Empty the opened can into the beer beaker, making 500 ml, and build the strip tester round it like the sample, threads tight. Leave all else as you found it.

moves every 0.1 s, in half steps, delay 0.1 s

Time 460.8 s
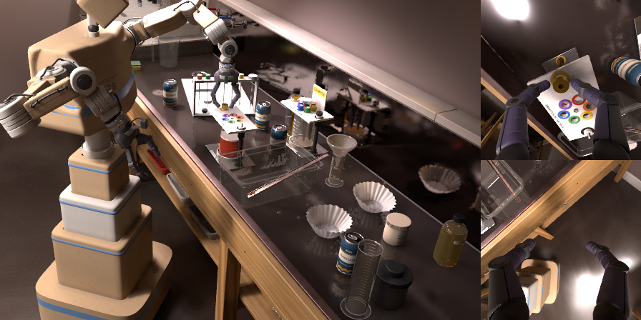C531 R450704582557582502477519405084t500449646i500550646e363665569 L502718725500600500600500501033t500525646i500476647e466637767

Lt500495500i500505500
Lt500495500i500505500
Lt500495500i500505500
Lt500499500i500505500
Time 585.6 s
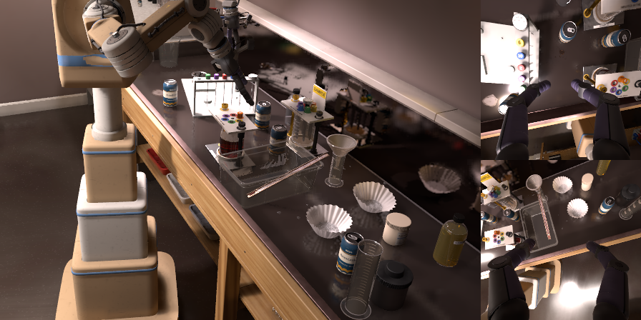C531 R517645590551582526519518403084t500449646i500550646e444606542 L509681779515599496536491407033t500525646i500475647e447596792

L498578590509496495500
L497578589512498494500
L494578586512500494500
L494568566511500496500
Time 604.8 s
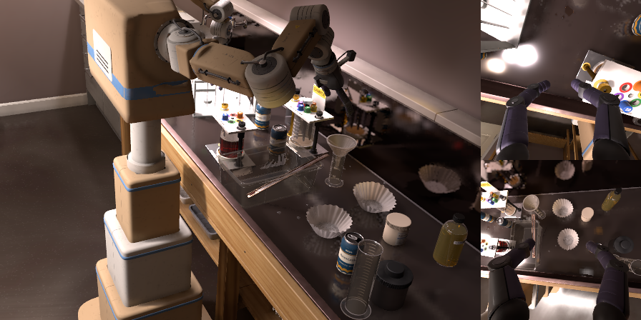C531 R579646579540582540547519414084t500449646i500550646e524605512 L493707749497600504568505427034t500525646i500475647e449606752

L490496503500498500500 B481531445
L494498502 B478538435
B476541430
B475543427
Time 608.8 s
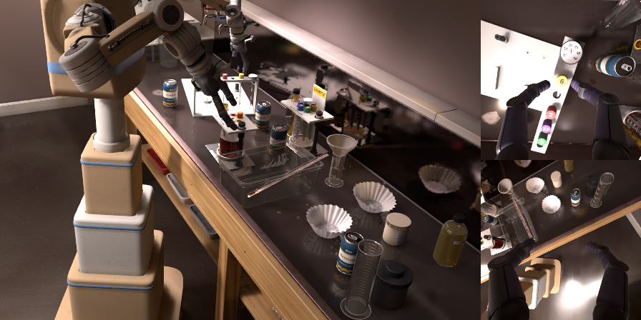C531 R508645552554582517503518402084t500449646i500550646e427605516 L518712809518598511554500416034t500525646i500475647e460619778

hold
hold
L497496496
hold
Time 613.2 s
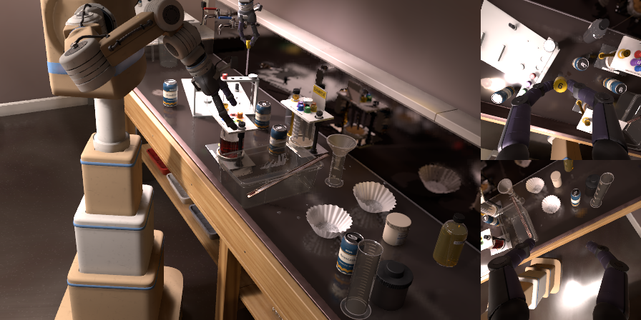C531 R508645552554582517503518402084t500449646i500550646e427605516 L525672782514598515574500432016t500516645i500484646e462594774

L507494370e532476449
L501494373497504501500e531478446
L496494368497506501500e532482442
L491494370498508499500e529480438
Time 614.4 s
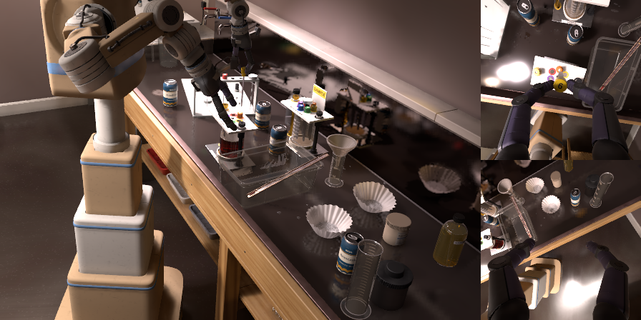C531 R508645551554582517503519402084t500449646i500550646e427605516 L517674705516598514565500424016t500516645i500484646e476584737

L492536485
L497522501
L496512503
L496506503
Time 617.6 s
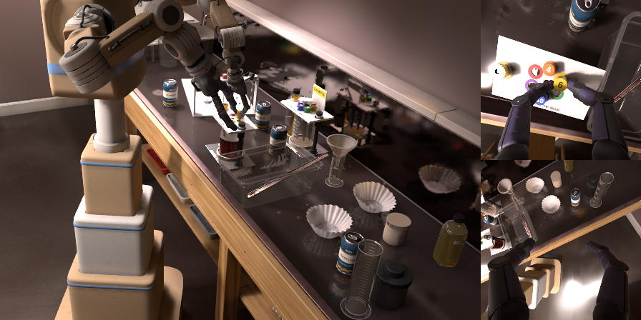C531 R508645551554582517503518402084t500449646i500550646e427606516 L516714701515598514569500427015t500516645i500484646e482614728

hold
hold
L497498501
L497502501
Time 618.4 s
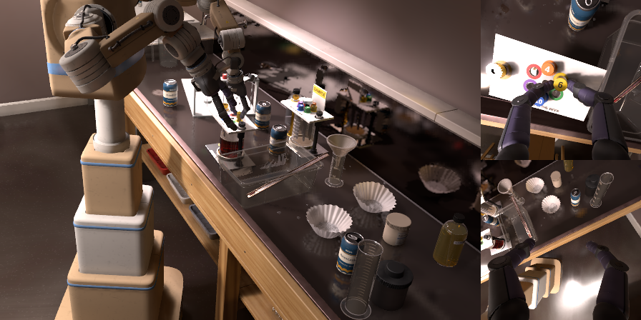C531 R508645551554582517503518402084t500449646i500550646e427606516 L516716701516598514569500427015t500516645i500484646e482615728

L496512503
L496510503
L496506503
L496504503
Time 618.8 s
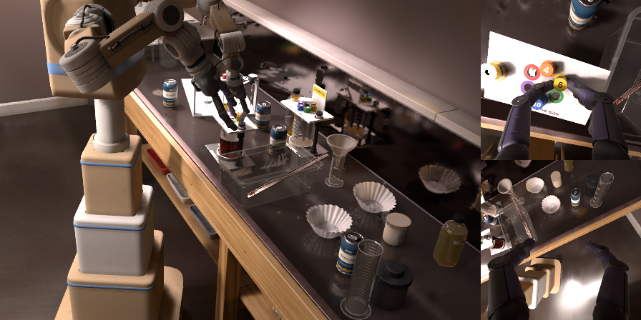C531 R508645551554582517503518402084t500449646i500550646e427606516 L516719701515598514569500427015t500516645i500484646e482617727

hold
hold
hold
Lt500491497i500512496
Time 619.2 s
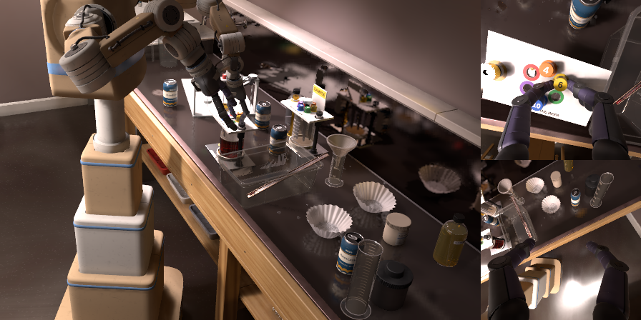C531 R508645551554582517503518402084t500449646i500550646e427606516 L516719701515598514569500427015t500516645i500484646e482617727

Lt500499500i500501500
Lt500502500i500498500
Lt500504500i500496500
Lt500506500i500495500
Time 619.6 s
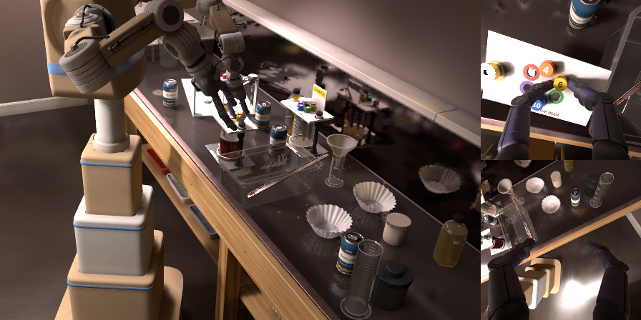C531 R508645551554582517503519402084t500449646i500550646e427606516 L516719701515598514569500427020t500518646i500482647e482617727

Lt500506500i500495500
Lt500504500
hold
L497490501
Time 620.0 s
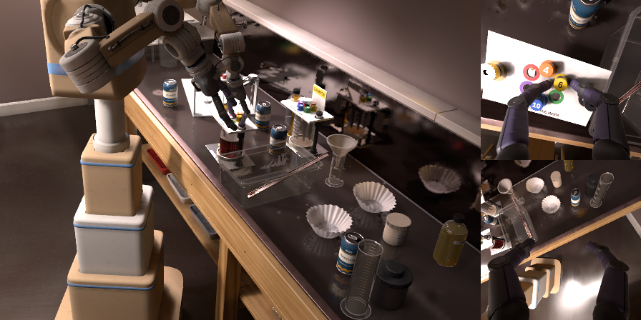C531 R508645551554582517503518402084t500449646i500550646e427606516 L516719701515598514569500427030t500524646i500477646e482617727

L499476502
L498466504
L496464503
L496474503
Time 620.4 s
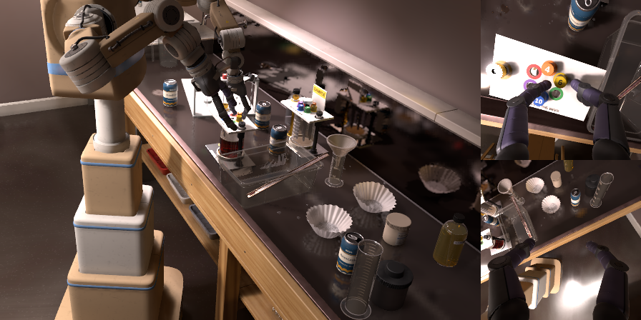C531 R508645551554582517503519402084t500449646i500550646e427606516 L516715701516598514569500427031t500524646i500477646e482615728

L499486502
L498494504
hold
L496498503
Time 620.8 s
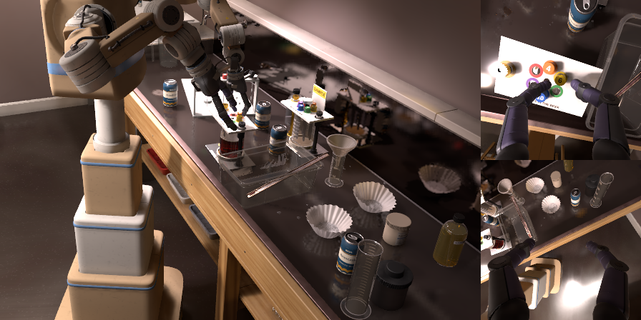C531 R508645551554582517503519402084t500449646i500550646e427606516 L516712701515598514569500427031t500524646i500477646e482612729

L496492503499504502500t500501500i500498500
L495482504499512502500
L497472514498528504500
L497466526496546507500
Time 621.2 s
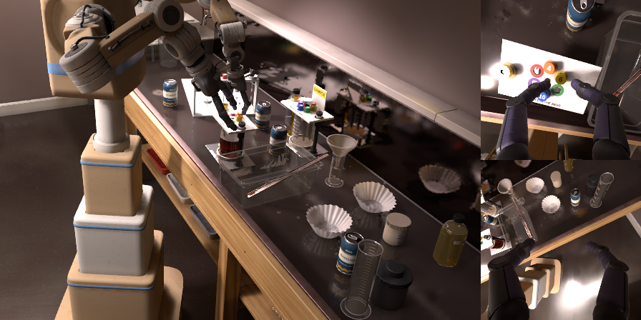C531 R508645551554582517503519402084t500449646i500550646e427606516 L516709702515598512561500421034t500525646i500475647e482609731

L498470542495556509500
L501480557496560507500
L501490557498552504500
L500494546497538501500
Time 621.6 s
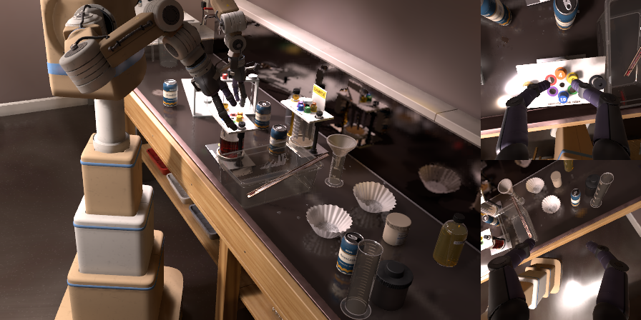C531 R508645552554582517503519402084t500449646i500550646e427606516 L516705710514599505529500404034t500525646i500475647e481604741

L497498526499522502500
L498498512
L498498504500502500500
hold
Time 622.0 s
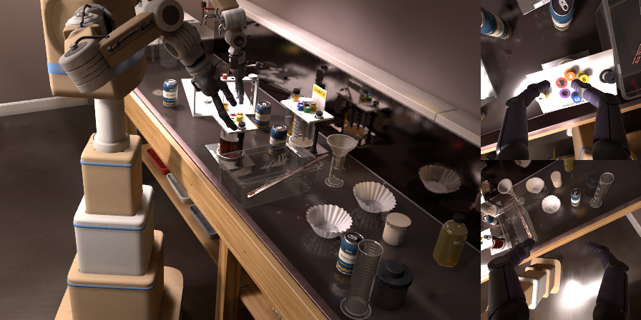C531 R508645551554582517503519402084t500449646i500550646e427606516 L517705715513599502515500401034t500525646i500475647e479603747

hold
B499502500
B496508501
B491517502
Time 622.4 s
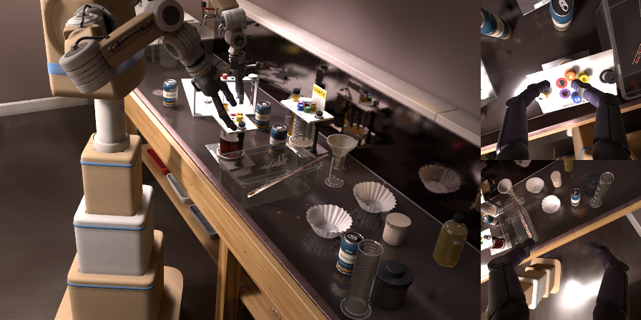C531 R508645552554582517503519402084t500449646i500550646e427606516 L517705715514599502515500401034t500525646i500475647e479603748

B486527502
B482535503
B479541504
B476547504
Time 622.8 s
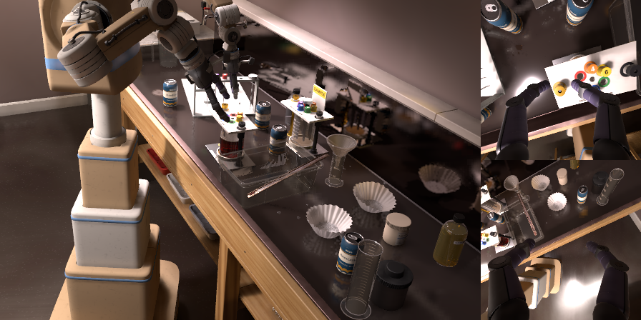C531 R502645565554582517504518402084t500449646i500550646e423605527 L510705729514599502516500401034t500525646i500475647e472603759

B474551504
B473553505
B473552505
B473552505
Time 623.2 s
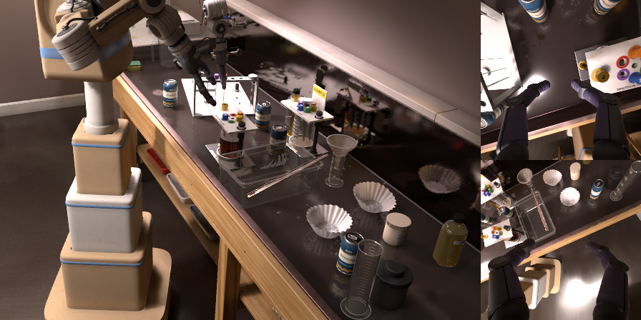C531 R492645588554582518505518402084t500449646i500550646e414605548 L498705751514599502517500401034t500525646i500475647e461603780

B474550505
B477545504
B480539503
B484531503
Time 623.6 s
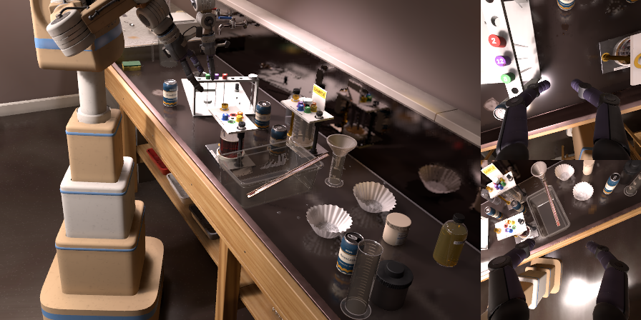C531 R482645610554582519506518402084t500449646i500550646e404606569 L486705773514599502518500402034t500525646i500475647e448603802

B488523503
B493514502
hold
hold
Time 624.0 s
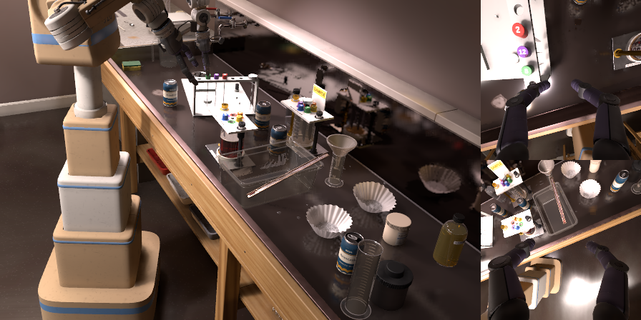C531 R478645619554582519507518402084t500449646i500550646e400606580 L481705782514599502519500402034t500525646i500475647e442603813

hold
hold
hold
hold
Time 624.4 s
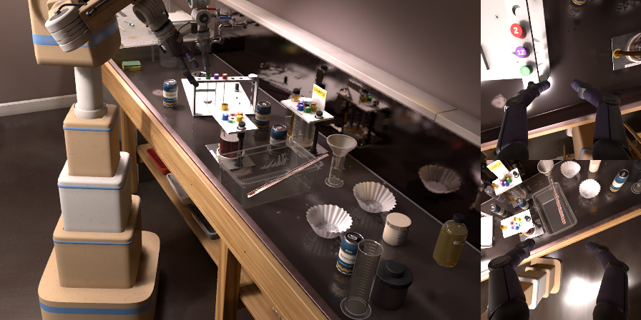C531 R479645618553582519507519402084t500449646i500550646e400606580 L481705781514599503519500402034t500525646i500475647e442603813

hold
hold
hold
L498498508500506500500
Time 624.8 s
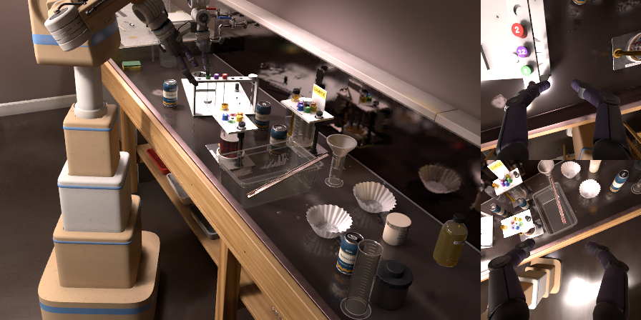C531 R479645618554582519507518402084t500449646i500550646e400606580 L481705782514599502519500402034t500525646i500475647e442603813

L498498520498516499500e493510524
L497498540498530496500e484508542
L497500559499542495500e476510556
L496500572500550493500e465522574
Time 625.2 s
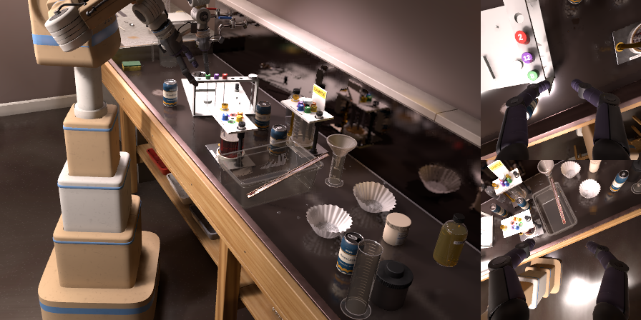C531 R479645618553582519507518402084t500449646i500550646e400606580 L481706789516599499499499400034t500525646i500475647e438604821

L497502575500550493500e461524572
L496512561500538493500
L495520532500522496500
L497518512500510496500
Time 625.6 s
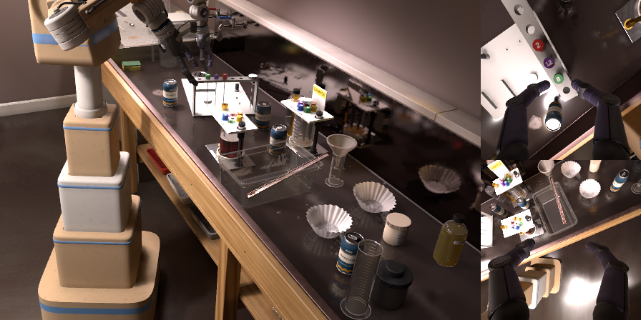C531 R478645619554582519507518402084t500449646i500550646e399605580 L481708801519598494471499404034t500525646i500475647e432608833

L498516503
L497512501500500500500
R496496502 L497508501
hold
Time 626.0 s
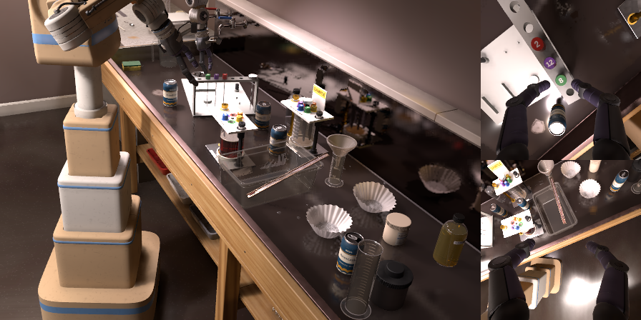C531 R479645618553582519507519402084t500449646i500550646e399605580 L481711801520598494470500405034t500525646i500475647e432610833

hold
hold
hold
hold
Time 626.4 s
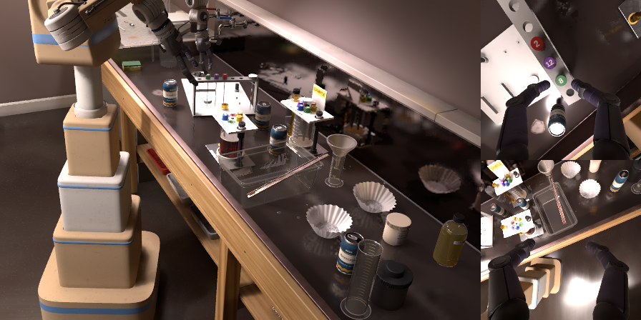C531 R479645618554582519507518402084t500449646i500550646e399605580 L481711801520598494470500405034t500525646i500475647e432610833

hold
hold
L497500501
L499506502
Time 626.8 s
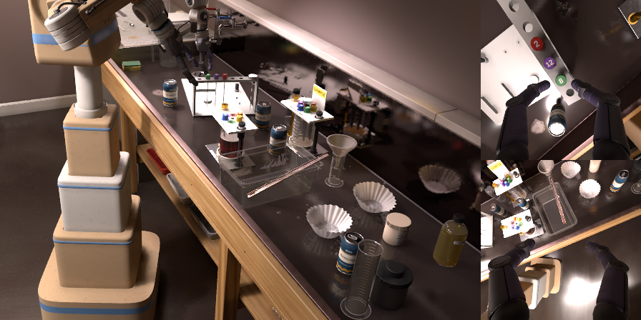C531 R479645618554582519507518402084t500449646i500550646e399605580 L481711801520598494470500405034t500525646i500475647e432610833

L499514502
L499520502
L499522502
L497518501
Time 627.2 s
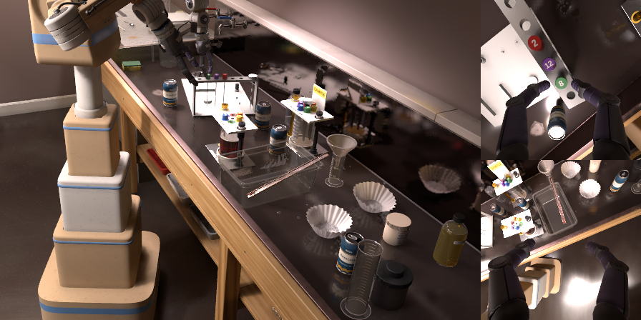C531 R479645618554582519507518402084t500449646i500550646e399605580 L481715801519598494470500405034t500525646i500475647e432612832

L496512502
L497506501
L497500501
hold
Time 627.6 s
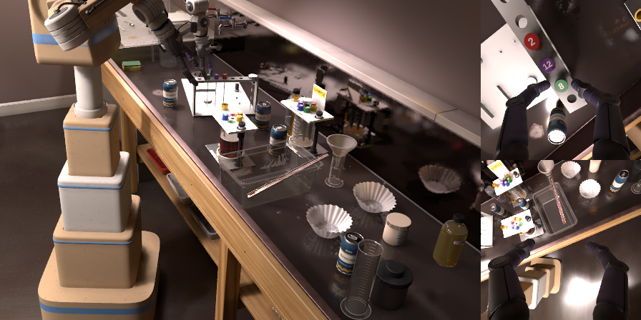C531 R479645618554582519507518402084t500449646i500550646e399605580 L481718801520598494470500405034t500525646i500475647e433614831

hold
Lt500496500i500505500
hold
Lt500496500i500505500
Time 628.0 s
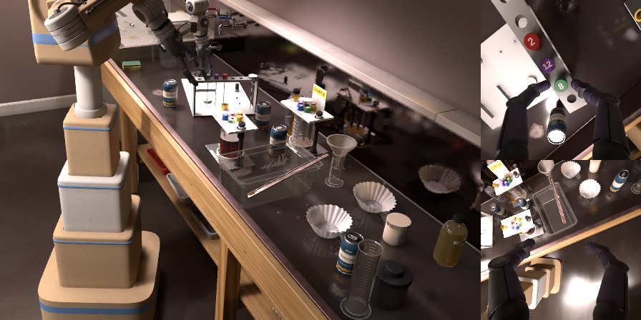C531 R479645618554582519507518402084t500449646i500550646e399605580 L481718801520598494470500405030t500523646i500476647e433614831

Lt500496500i500505500
Lt500496500i500505500
Lt500496500i500505500
Lt500496500i500505500
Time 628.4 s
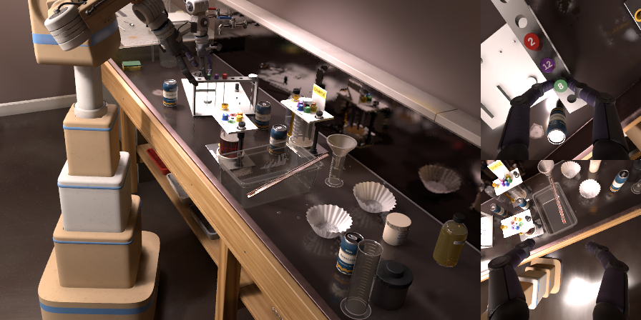C531 R479645618554582519507518402084t500449646i500550646e399605580 L481718801520598494470500405020t500519646i500482647e433614831

Lt500497499i500505498
Lt500491496i500515494
Lt500485493i500523489
Lt500484493i500524489
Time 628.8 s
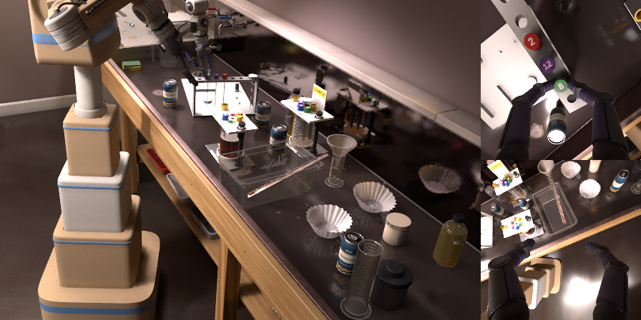C531 R479645618554582519507518402084t500449646i500550646e399605580 L481718801520598494470500405017t500517646i500484646e433614831

L496494502t500484493i500525488
L496480502
L497460501
L499440502i500524489
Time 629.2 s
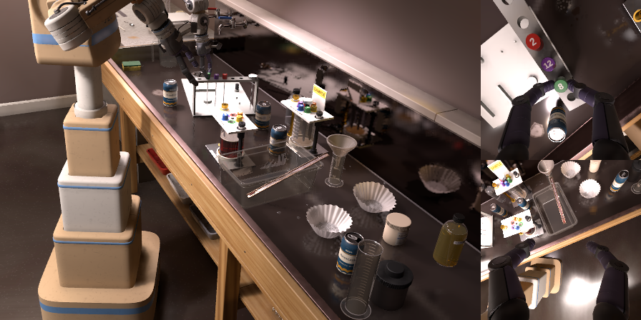C531 R479645618553582519507518402084t500449646i500550646e399605580 L481714801520598494470500405016t500517645i500484646e432612832

L497422501
L497412501
L497412501
L497410501
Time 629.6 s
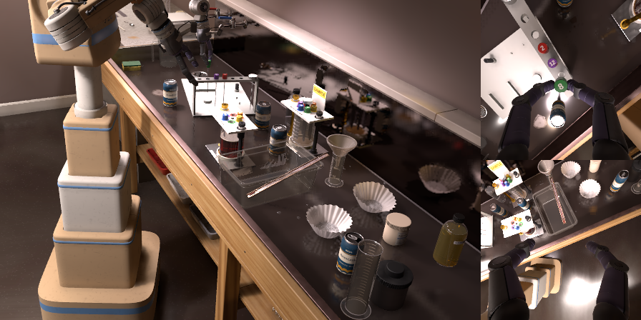C531 R479645618554582519507518402084t500449646i500550646e399605580 L481697801520598494470500405016t500517645i500484646e429602835

L496410502
L500408493500496500500
L504404477500490500500e500444477
L508418451500488500500
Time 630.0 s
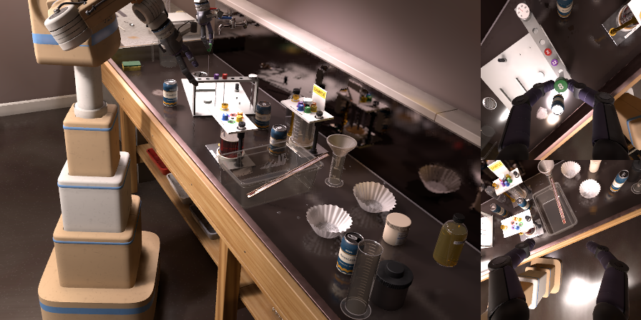C531 R479645618554582519507518402084t500449646i500550646e399605580 L482680800521598494472500404016t500517645i500484646e427594836

L513446419502490501500
L514472415502492501500
L510488436
L504494465
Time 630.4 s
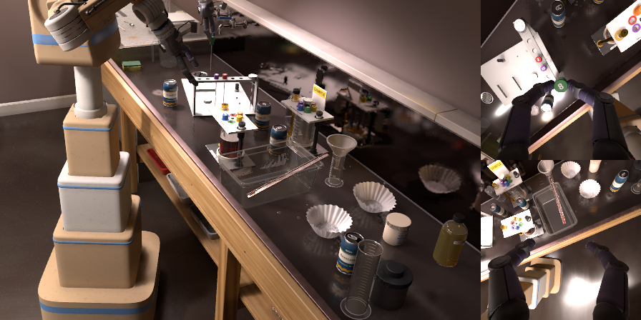C531 R479645618553582519507519402084t500449646i500550646e400605580 L485670783520598496479501402016t500517645i500484646e433586822

hold
L496498502498500499500
hold
hold
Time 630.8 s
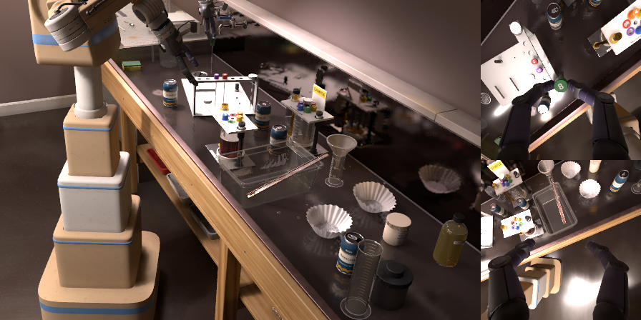C531 R479645618554582519507518402084t500449646i500550646e400605580 L485670782521598496479500402016t500517645i500484646e434586821

B501497499
B505488495
B510475491
B514462486
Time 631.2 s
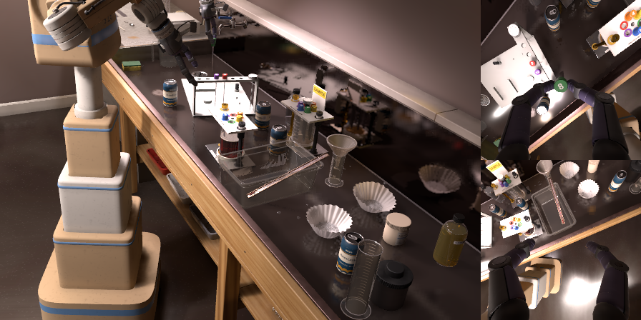C531 R479644616554582518506518402084t500449646i500550646e400605577 L487670779521598495478500402016t500517645i500484646e435586819

B517452482
B520445480
B521443479
B521443479
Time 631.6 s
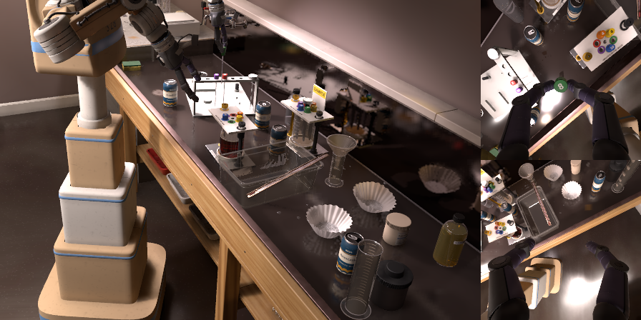C531 R482645584555582515500519402084t500449646i500550646e400606551 L500670746520598494472500404016t500517645i500484646e451586789

B519447480
B516456483
B513466487
B508479492
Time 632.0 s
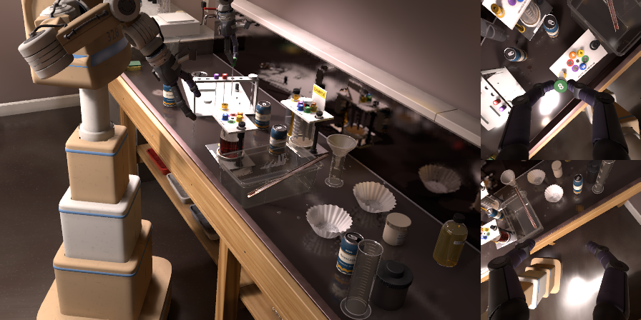C531 R483645559555582513495519402084t500449646i500550646e400605531 L509670720520598494467500405016t500517645i500484646e462586767

hold
hold
hold
hold
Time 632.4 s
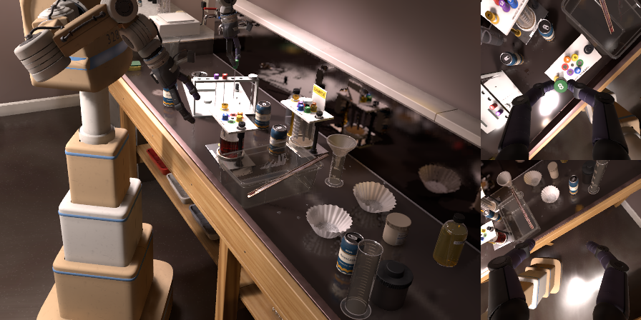C531 R482645558556582512494518402084t500449646i500550646e400605529 L510670719520598493467500406016t500517645i500484646e463586765

hold
hold
hold
hold
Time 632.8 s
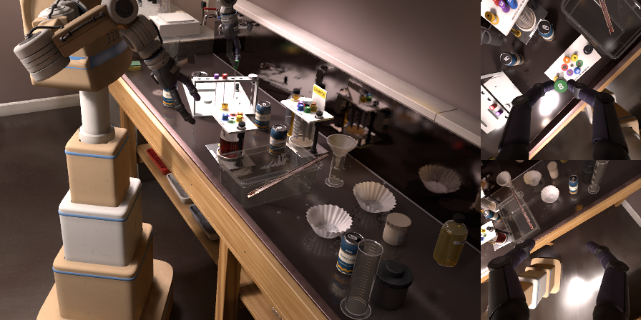C531 R483645557555582512494519402084t500449646i500550646e399605529 L510670718520598493467500406016t500517645i500484646e463586764

hold
hold
L496498485500498500500
L497500462500496500500
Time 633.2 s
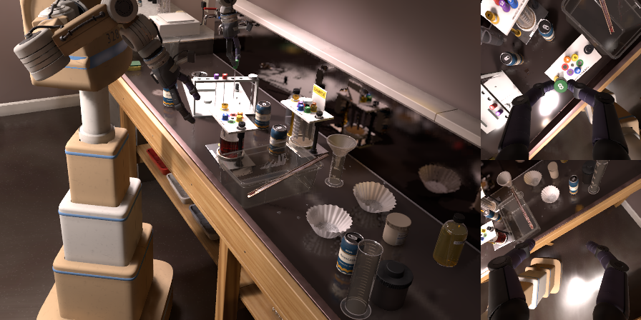C531 R483645557556582512494518402084t500449646i500550646e399605529 L510670718520598493467500406016t500517645i500484646e463586764

L496504430500490500500
L494514408500484500500
L495534421500474500500
L496550450498468499500
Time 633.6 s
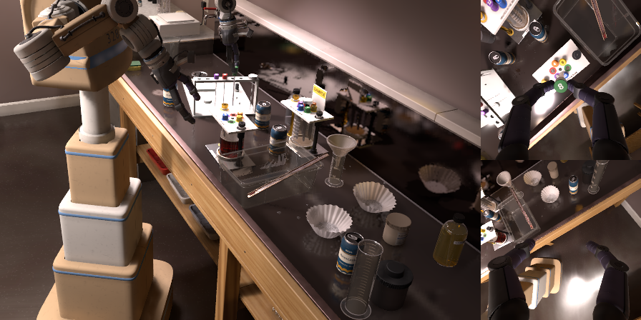C531 R483645557555582512494518402084t500449646i500550646e399605529 L509673702520598495476500403016t500517645i500484646e467587752

L496544483498478499500
L496530500
L498516505
L497508503
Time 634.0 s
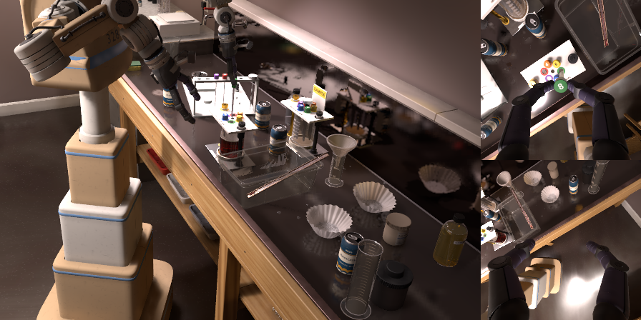C531 R483645557555582512494518402084t500449646i500550646e400605529 L509681698521598498489500401016t500517645i500484646e470593744

L497502501
hold
hold
hold
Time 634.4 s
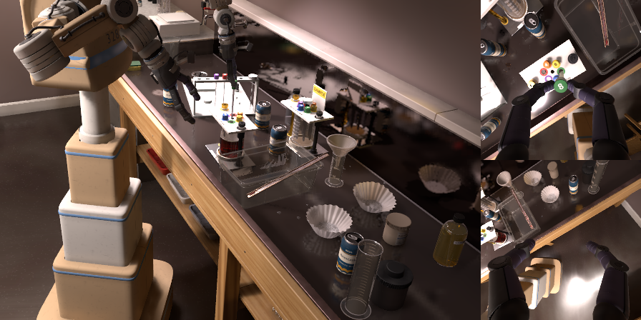C531 R483645557555582512494519402084t500449646i500550646e399605529 L509682698521598498488500401016t500517645i500484646e470594744

hold
hold
hold
L496498505
